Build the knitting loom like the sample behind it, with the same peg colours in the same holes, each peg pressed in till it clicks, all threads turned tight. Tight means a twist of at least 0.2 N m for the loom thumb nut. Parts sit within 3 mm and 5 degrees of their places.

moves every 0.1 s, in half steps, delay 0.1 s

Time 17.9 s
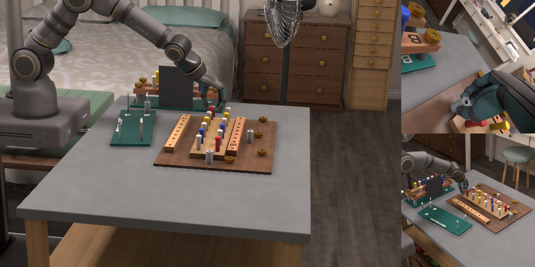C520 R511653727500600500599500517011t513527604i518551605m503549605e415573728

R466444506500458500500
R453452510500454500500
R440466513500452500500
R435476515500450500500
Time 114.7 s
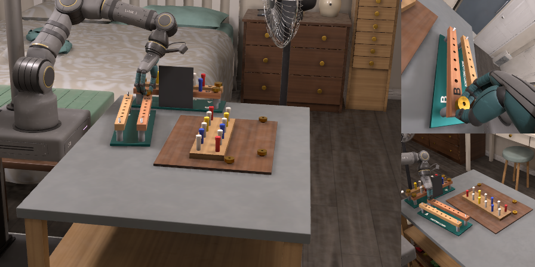C520 R461646742500600499440500420018t511522604i517553604m504552605e398590780

R503496499503432499500t500499500
R503496499503396499500t500499500i500502500m500502500
R502496501501370498500t500499500i500503500m500502500
R501498503500358500500t499498500i500503500m500503500
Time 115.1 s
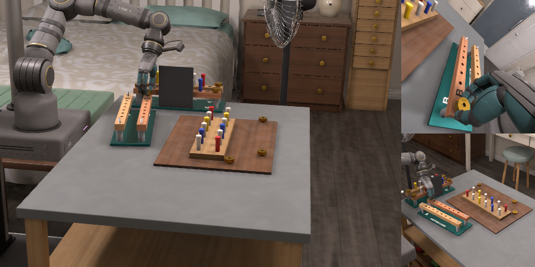C520 R461646742500600500467500406022t511520604i517555604m504554606e390585778

R499500502500354500500i500501500
R500504500499354502500i500499500
R500506500500354500500t501500500i500500501m500503500
R499504502500356500500t502501500i500502501
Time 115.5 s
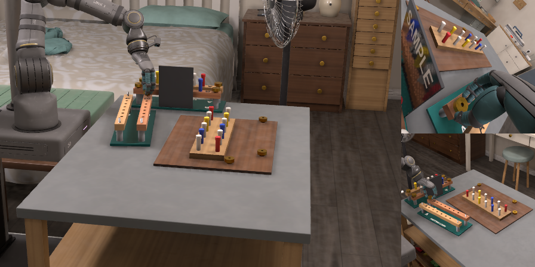C520 R461645742500600500546500411026t510518604i517557604m504557606e371575765

R499502502501362498500
R500500500501368498500
R501500498499374497500i500501500
R502500496499378497500
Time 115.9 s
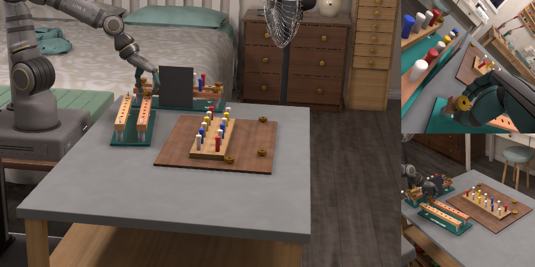C520 R461646743500600501596501471028t512519604i517559605m504559606e362571748

R502502496498378499500
R502500496498370499500
R504500497501362498500
R504498497502356496500
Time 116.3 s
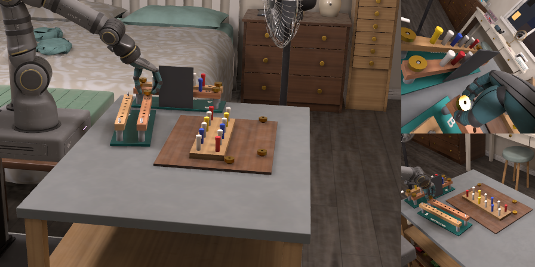C520 R460646743499600500592501539028t512519604i517559605m504559606e366570733

R504496497502354496500
R504496497502354496500
R502498496501354498500
R501500498503354499500
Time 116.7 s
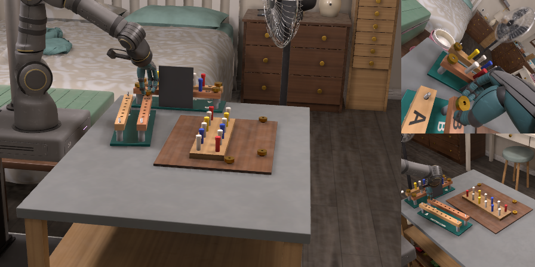C520 R461646742500600499535501594028t512519604i517559605m504559606e385569735

R499500497502356501500
R500500500502368501500
R501500498502390501500
R501500498502428501500
